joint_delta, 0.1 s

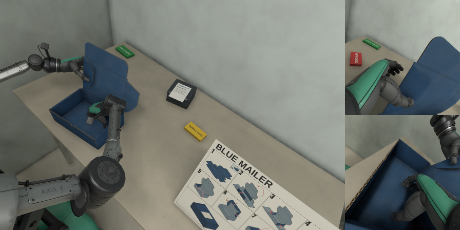R joints 51 25 -67 70 86 -56 -56, 482 -23 16, -3 1 -100, 9 100 0, 80, tips 15 0 124, 21 93 125, 5 97 124, -13 95 122, -27 93 108. L joints 23 22 -17 78 80 -33 21, 611 108 148, 20 -92 -34, -98 -22 1, 82, tips 15 3 124, 21 -95 126, 4 -94 125, -12 -95 122, -27 -93 108. Torso joints 319. Base. Camera 136 -512 775, 59 25 -76, 52 -84 13

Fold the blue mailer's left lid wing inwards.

R490490498466506502475499t500500500i500500500m499497502r500500500l500503499 L504497499493500501499485t502493501i500500500m500501500r500500500l499498499 T499 B500500500
